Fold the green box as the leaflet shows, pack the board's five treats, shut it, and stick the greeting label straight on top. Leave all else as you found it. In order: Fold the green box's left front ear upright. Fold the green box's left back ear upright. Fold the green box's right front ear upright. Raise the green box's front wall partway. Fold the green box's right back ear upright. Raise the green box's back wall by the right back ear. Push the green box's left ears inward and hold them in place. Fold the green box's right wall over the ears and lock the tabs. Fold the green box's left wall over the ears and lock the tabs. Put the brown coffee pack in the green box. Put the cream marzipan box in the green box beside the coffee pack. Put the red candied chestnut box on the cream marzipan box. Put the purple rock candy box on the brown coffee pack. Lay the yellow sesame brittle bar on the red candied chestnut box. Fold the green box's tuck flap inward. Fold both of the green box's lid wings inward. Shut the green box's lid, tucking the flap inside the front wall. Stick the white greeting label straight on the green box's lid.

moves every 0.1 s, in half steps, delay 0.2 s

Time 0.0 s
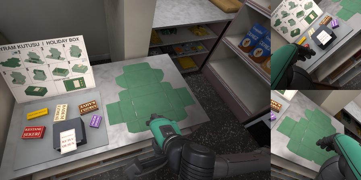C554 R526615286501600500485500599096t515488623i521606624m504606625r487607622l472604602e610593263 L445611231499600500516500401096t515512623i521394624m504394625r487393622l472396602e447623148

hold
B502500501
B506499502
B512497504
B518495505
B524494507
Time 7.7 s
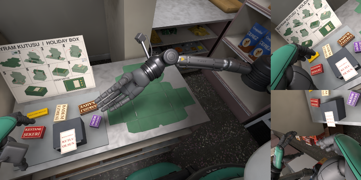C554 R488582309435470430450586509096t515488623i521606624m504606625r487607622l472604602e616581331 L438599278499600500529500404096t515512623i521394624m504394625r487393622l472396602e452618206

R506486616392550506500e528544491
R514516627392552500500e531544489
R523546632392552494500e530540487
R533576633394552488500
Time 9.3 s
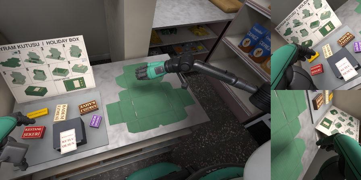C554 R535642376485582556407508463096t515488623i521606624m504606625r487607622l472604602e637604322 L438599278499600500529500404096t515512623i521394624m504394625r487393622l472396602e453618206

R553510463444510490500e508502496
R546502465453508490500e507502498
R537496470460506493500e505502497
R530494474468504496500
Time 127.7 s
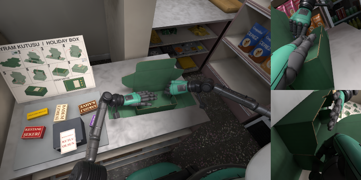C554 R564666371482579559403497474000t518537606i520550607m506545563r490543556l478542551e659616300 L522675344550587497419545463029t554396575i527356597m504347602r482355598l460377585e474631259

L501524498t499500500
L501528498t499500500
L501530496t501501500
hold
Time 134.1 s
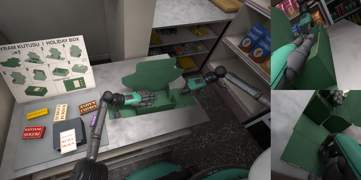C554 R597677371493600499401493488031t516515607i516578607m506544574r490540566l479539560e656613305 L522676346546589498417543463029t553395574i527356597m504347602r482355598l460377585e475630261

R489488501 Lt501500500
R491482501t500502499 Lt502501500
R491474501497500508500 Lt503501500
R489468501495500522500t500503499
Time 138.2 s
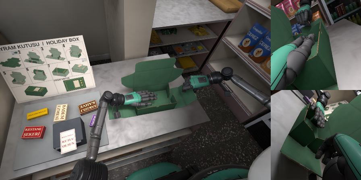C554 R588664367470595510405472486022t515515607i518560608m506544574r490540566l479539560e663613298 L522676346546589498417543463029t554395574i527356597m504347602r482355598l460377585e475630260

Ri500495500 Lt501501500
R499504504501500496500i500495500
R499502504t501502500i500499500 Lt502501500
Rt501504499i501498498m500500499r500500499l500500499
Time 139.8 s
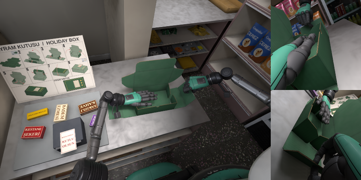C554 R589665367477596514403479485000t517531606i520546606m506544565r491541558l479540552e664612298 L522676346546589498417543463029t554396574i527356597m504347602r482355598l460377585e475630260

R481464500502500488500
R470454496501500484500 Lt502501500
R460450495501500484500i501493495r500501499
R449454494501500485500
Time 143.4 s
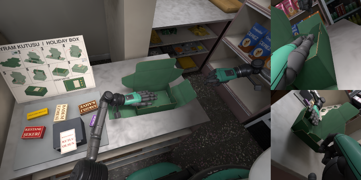C554 R616650370467593515407469482031t516515607i516578608m506543574r490540566l478539560e674602292 L522676346546589498417543463028t551395574i527356597m504347602r482355598l460377585e475630260

Rt501495509i500508511m499502514 Lt502501500
Rt502487515i502518516m499512534
Rt497478514i506524512m499542547 Lt500500501
Rt497479507i506514506m501555535
Rt500487501i505508500m501549516 Lt499500500
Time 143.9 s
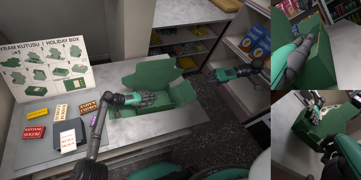C554 R616650370467593515406470482041t517510616i516588619m505545590r490540566l478539560e674602292 L522676346546589498417542463029t553395574i527356597m504347602r482355598l460377585e475630260

Rt500495499i503502500m501527502 L499538491t498500500
Rt500497500m501511500 Lt499500500
Ri501501500m500504500 Lt498500500
R497508503500500500500t500508501i500493501m500496500 Lt498499500
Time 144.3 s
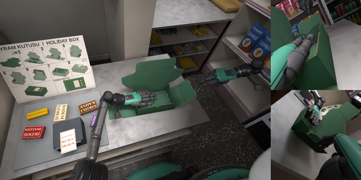C554 R616650370467593515406470482096t516490623i523606624m506604626r490540566l478539560e674602292 L522676346546589498417542463028t551395574i527356597m504347602r482355598l460377585e475630260

R491534503503500497500t500511501i500488501m500490500
R479560499508502496500t500512501i500487501m500489500
R456558494508504503500t500512500i500488500m500489500 Lt500500501
R433536486506504513500t500512500i500489500m500488500 Lt501501501
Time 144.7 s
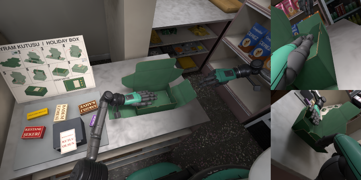C554 R615654370468593516406471482085t515497624i523596626m506599626r490540566l478539560e673604292 L522676346546589498417542463027t550394573i527356597m504347602r482355598l460377585e475630260

R417508483506504521500t500513500i500489500m500488500 Lt502502501
R411488483506504527500t500506500i500496500m500489500e494524485 Lt500501501
R413474483504504531500t500504500i500496500m500495500e494524487 Lt501501501
R415472482502504532500e487530487 Lt499500500
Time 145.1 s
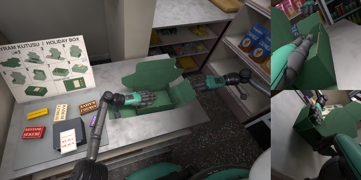C554 R603660367461590521408465483060t515510624i523584626m506586626r490540566l478539560e672608290 L522676346546589498417542463028t551394574i527356597m504347602r482355598l460377585e475630260

R415478484498502531500t500511499i500493499m500496499r500500498l501500498e478540490
R414488486495500528500t501519497i499490499m500491498r500500497
R418500485494500523500t501518497i499491499m500491498r500500497l501500497
R426508488496500520500t500492501i501505501m500503501r500500502l500500501 Lt499499500
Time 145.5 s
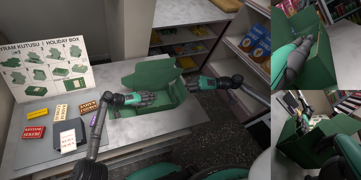C554 R583654363442578524419444484045t515518624i523577625m506578625r490540565l479539559e667617287 L522676346546589498417543463028t550395574i527356597m504347602r482355598l460377585e475630260

R440518490497500516500i501510501r500500502
R451526494498500512500i502512501
R465530497m500502500r500500501 Lt500501500
R477530499i501504500 Lt502501501
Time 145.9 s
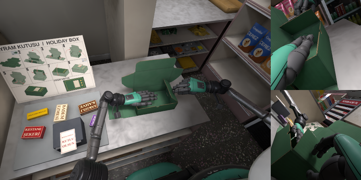C554 R570655360433571521426434486042t515520624i523576625m506577625r490540565l479539559e662623287 L522676346546589498417542463028t550394574i527356597m504347602r482355598l460377585e475630260

R487522502499500496500 Lt502501501
R492516504501500490500i500499500e506490508 Lt500500501
R498510506503500486500 Lt501501501
R501508504503500484500i500497500
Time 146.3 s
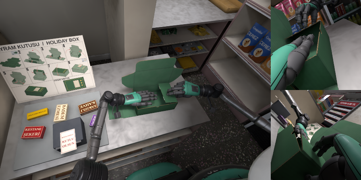C554 R565660359431569521428432486053t515514625i524584625m506579625r490540566l479539559e658627286 L522676346546589498417542463028t552395574i527356597m504347602r482355598l460377585e475630260

R499506504502502488500 Lt502502500
Ri499496500
Ri499495500 Lt500501500
R499502504i499495500 Lt501500500
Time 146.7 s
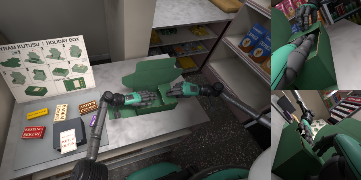C554 R565661359438575523422440485053t515514625i525583625m506579625r490540566l479539559e660624288 L522676346546589498417542463029t552395574i527356597m504347602r482355598l460377585e475630260

Ri499495500
Ri499495500 Lt500499500
Lt498499500
Ri500496499 Lt497499500
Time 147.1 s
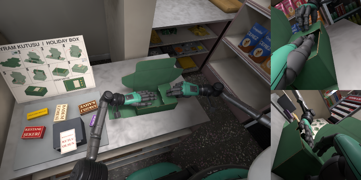C554 R565661359438575523421440485051t515514625i524581626m506579625r490540566l479539559e660624288 L522676346546589498417542463029t552395574i527356597m504347602r482355598l460377585e475630260

R494502504 Lt498500500
Lt499500500
R493504502 Lt499500500
R495504503
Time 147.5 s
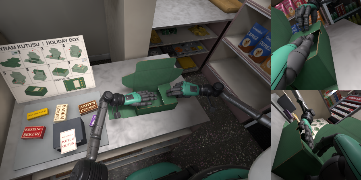C554 R565661359438575523421440485050t515514625i523578625m506579625r490540566l479539559e660624288 L522676346546589498417543463028t550394574i527356597m504347602r482355598l460377585e475630260

R493504502i500499500
Ri501500501
R493502502i501501501 Lt500500501
R492502504
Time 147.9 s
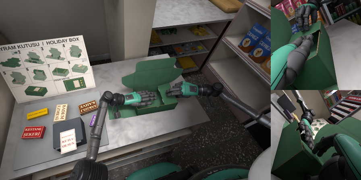C554 R564661359438575523421440485049t515514625i523577625m506579625r490540566l479539559e660624288 L522676346546589498417543463028t549394573i527356597m504347602r482355598l460377585e475630260

Ri500501500
R494504504t500501500
R493504502t500502500i500501500 Lt500501500
Lt501501500
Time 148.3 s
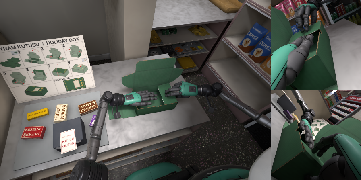C554 R564661359438575523421440485051t515513625i524578626m506579625r490540566l479539559e660624289 L522676346546589498417543463028t550394574i527356597m504347602r482355598l460377585e475630260

R499502504
Rt501504500 Lt500500501
hold
R496504505
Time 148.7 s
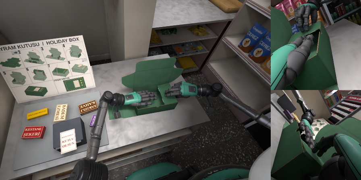C554 R563661358438575523421440485052t515512625i524579626m506579625r490540566l479539559e660624289 L522676346546589498417543463028t550395574i527356597m504347602r482355598l460377585e475630260

Rt501504499
hold
hold
R492504506501498490500t500501500m500496500
R489504507503498478500m500495500 Lt501500500
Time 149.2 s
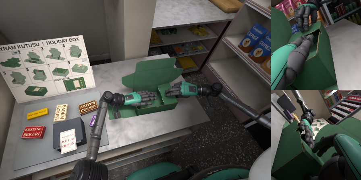C554 R563661359438575523421440485051t515513624i524580626m506579625r490540566l479539559e660624289 L522676346546589498417543463028t550394574i527356597m504347602r482355598l460377585e475630260

R487508506506498470500t500500501m500495500
R490512505507500466500m500495500 Lt501501500
R492514504504500468500t500502500m501500500 Lt502501500
R496512505504500470500t501509499i499496499m500497499r500500499
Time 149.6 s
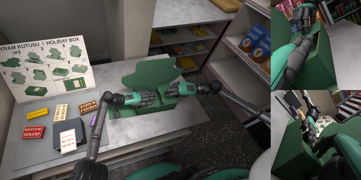C554 R563662359448582525415451483050t515512624i524580626m506575625r490540566l479539559e661621292 L522676346546589498417543463028t551394574i527356597m504347602r482355598l460377585e475630260

R499514504506500470500m500498499r500500498l500500499 Lt500500501
R499512504506500470500r500500497l500500498 Lt499500500
R499508504504500474500t500505499i500496500m500495499
R501508504503500480500t500504500i500496500r500501498 Lt500501500
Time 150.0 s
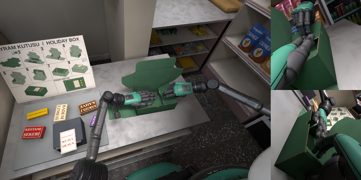C554 R563664359469591529405474481042t515518624i523577625m506573625r490540565l479539559e661614299 L522676346546589498417543463029t553395574i527356597m504347602r482355598l460377585e475630260

R503506505504500482500t500504500m500496500 Lt501501500
R503506503503500484500t500504500i500497500 Lt501500500
R503504505502500488500t500504500i500497500m500497500 Lt502501501
R503506505501500490500t500504500i500497500m500496500 Lt501500501
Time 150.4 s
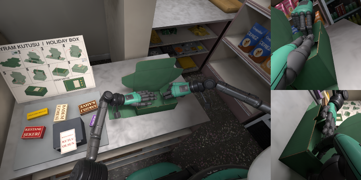C554 R564666359481593531403487481035t515522624i523574625m506570624r490541563l478539557e660613301 L522676346546589498417543463029t551395574i527356597m504347602r482355598l460377585e475630260

R504504506501500492500i500496500m500496500 Lt500500501
R504502506t500503500i500496500m500495500 Lt499500500
Rt500503500i500496500m500495499 Lt498500500
R501502504t500503500i500496500m500495499 Lt498500500
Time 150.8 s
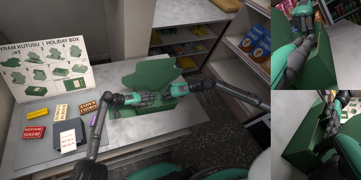C554 R565666360489594533402495481028t515527624i523571625m506568625r490541563l478539557e659612302 L522676346546589498417543463029t553395574i527356597m504347602r482355598l460377585e475630260

Rt500503499i500496499m500495498 Lt498499500
R499502504t500503499i500496499m500495499
R501502504t500504499i500496499m500495499l500500499
R504502506501500498500t500504499m500495499
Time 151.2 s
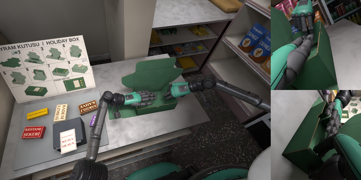C554 R566666360489594533402495481022t515530624i523567625m506565625r490541563l478539557e660612302 L522676346546589498417543463028t550395574i527356597m504347602r482355598l460377585e475630260

R506502506t500505499i500497500r500500499l500501498
R507502504t500506499i499496500m499493498r500500498 Lt500501500
R506502506499502497500i499494499m499492497 Lt500501501
R504504506t501506498i499493498m499490496
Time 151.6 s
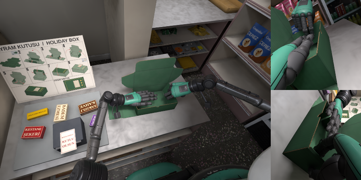C554 R566666360489594533402496480016t515533623i524565625m507564625r490541562l478540556e660612302 L522676346546589498417543463028t550394574i527356597m504347602r482355598l460377585e475630260

Rt501507498i499492498m499489496 Lt500500501
R503502505500500500500t501507498i499492498m499489496l501500499 Lt499499500
Rt501508498m500489496r500501499
Rt502509497i499492497m500488495 Lt499500500
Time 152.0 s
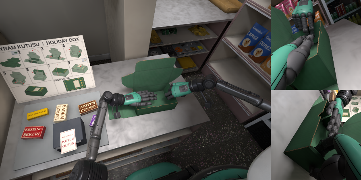C554 R567666360491594533402497481012t515536622i523563625m506562625r490541561l478540555e660612302 L522676346546589498417543463028t550395574i527356597m504347602r482355598l460377585e475630260

Rt502510497m500487495 Lt501501500
Rt502511496i499491497m499487494r499500499l500500499
Rt502512496m499487494 Lt502501501
Rt502513496i499491498m498486494r500500499
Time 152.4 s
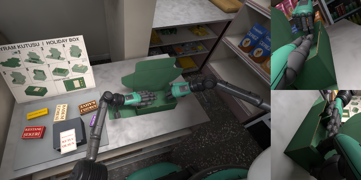C554 R567666360490594533402496481009t515537622i523561624m507561625r490542560l479540554e660612302 L522676346546589498417543463028t550394574i527356597m504347602r482355598l460377585e475630260

R501502504t502514495m499486493r500501499 Lt500500501
Rt502516495i499490497m499485493l500501499
Rt503517494i498489496m499484492r500501499 Lt499500500
Rt503518493m498483492r500500499
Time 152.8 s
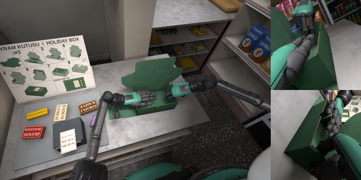C554 R567666360490594533402497481007t515538622i523560625m506559625r490542559l479540553e660612302 L522676346546589498417543463029t552395574i527356597m504347602r482355598l460377585e475630260

Ri498489496r500500498l500500499 Lt499500500
R499506504t504520492i499488496m499482491
R498516506t504521491m500482490
R496526505t504522491i498488496m501482490r500501499
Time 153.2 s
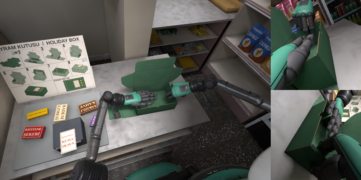C554 R567666360490594533402497481004t515539622i523558624m505558626r490542558l478541552e660612302 L522676346546589498417543463028t551395574i527356597m504347602r482355598l460377585e475630260

R496526505t505523490i498491496l500501499
R499526504
R499526504
R499526502t504524489i498492497m500488494 L501540492
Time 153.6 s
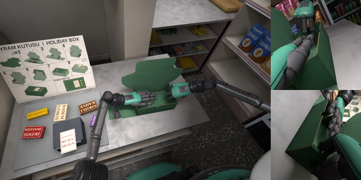C554 R567667360490594534402496481000t514539622i523554623m504554624r490543556l478541551e660612302 L522676346546589498417543463028t551395574i527356597m504347602r482355598l460377585e475630261

R497528501
hold
hold
R497526503t504522491
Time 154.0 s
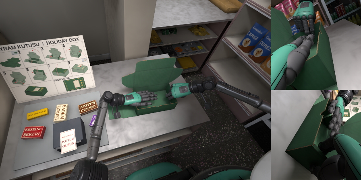C554 R567668360490593534402496481000t514539622i522554623m508554624r490543556l478542551e660613302 L522676346546589498417543464028t550395574i527356597m504347602r482355598l460377585e475630261

R499530504t503516494i500495498m497491496
R503536503t503512496i500498499m498494498
R503538503t502509498i500499500m498495499
R503540503t502507498i501500500m500496499
R503542503t502506498
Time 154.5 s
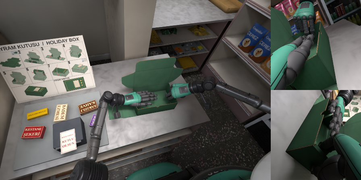C554 R567668360489593535402496481001t514538623i522554623m506554624r490544555l478542551e660613302 L522676345546589498417543463028t550395574i527356597m504347602r482355598l460377585e475630261

Rt502506498i500501500m500497499
R506544502t502505498m500498499
R506544502t501505499i500502501
R506544502
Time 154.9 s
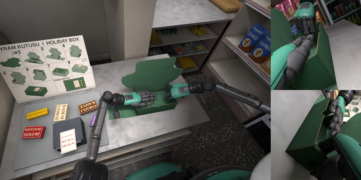C554 R567669361489593536402496481003t515536623i523555623m506554624r490543554l478542551e660613302 L522676345547588498417543464028t550394574i527356597m504347602r482355598l460377585e475630261

Rt501505499
hold
Rl501499501
Rt501505499
R506544502m499499500r500499503
hold
R506546502
hold
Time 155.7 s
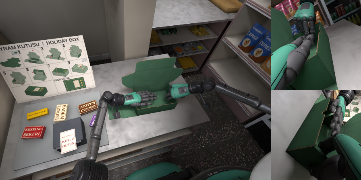C554 R566669361489593536402496481005t514535624i523556624m506554624r490543554l478541551e660613302 L522676345547588498417543464028t550394574i527356597m504347602r482355598l460377585e475630261

hold
R506548502 L502542494
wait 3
L501524496497500495500t501500500
L501506498499500497500
L502492501501500498500
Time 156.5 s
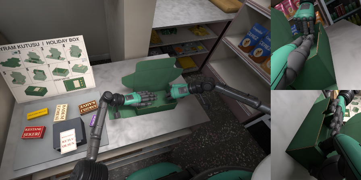C554 R566669361489593536402496481006t515534624i523556624m506554624r490543553l478541551e659613302 L522676345546589498417542464028t550394574i527356597m504347602r482355598l460377585e475630261

R508546501 L503478503t501501500
L503452505t499500500
L497430508499500502500t503501501
R505544497 L493416515502502520500
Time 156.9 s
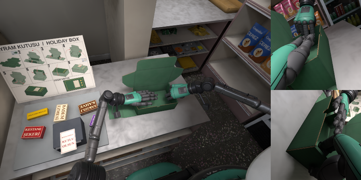C554 R566669361490593536402496481006t514534624i523556624m506553624r490543553l478541551e660613301 L522672345546589498417542464028t551395574i527356597m504347602r482355598l460377585e474630259

L487416521506504540500t504501500
L485420527508504551500
L482432528508504553500
R504546499 L489460520505502535500
